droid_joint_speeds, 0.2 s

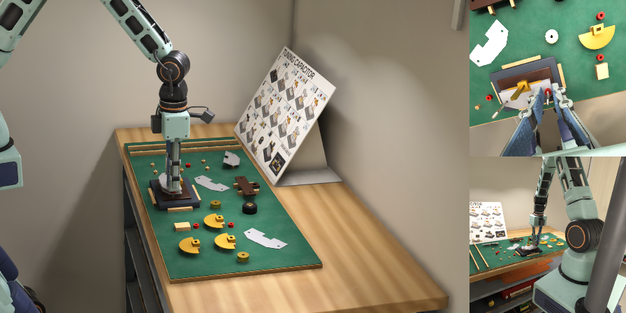R joints 14 29 -15 112 12 40 -24, 433 -202 77, 0 0 -100, -22 -97 0, 19. Torso joints 378. Base. Camera -244 -1776 851, 44 81 -38, 89 -46 3

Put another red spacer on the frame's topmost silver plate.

[0.00, 0.00, 0.00, 0.00, 0.00, 0.00, 0.00, 0.83, 0.000, 0.000, 0.000, 0.00]
